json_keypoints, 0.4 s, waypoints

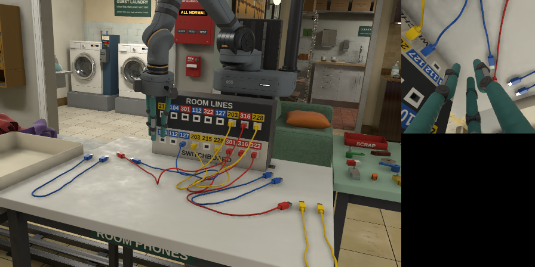R 450 -183 96, -11 -7 -99, 98 16 -12, 30. Base. Camera 1434 292 396, -92 -30 -26, -32 94 5
{"arm": {"points": [463.3, -174.6, 214.8, 425.0, -186.4, 99.0, 474.2, -178.6, 92.8]}, "base": [0.0, 0.0, 0.000]}

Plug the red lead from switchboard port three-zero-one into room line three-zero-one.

{"arm": {"points": [476.5, -251.2, 193.3, 451.4, -275.6, 75.8, 491.5, -245.5, 71.8]}, "base": [0.0, 0.1, 0.000]}
